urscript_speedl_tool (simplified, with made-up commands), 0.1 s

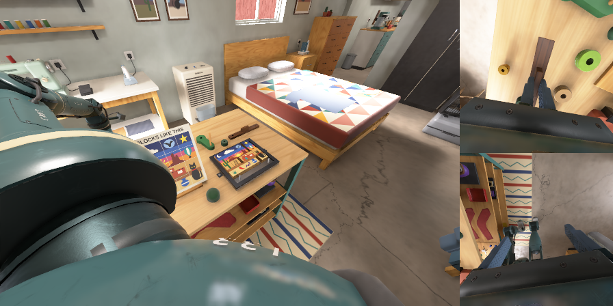R 375 253 33, 0 100 0, 77 0 -64, 110. L -517 478 518, 0 100 0, 69 0 -73, 11. Base. Head 39 44. Camera 572, 0 69 72, 100 0 0

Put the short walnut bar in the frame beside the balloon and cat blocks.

right: speedl(in_tool([0.000, 0.000, 0.000, 0.00, 0.00, 0.00]), a=5)
right: rq_move(0)
left: speedl(in_tool([0.082, 0.044, -0.036, -0.02, 0.03, 0.35]), a=5)
left: rq_move(255)
set_base([0.000, 0.000, 0.00])
set_head([0.00, 0.00])
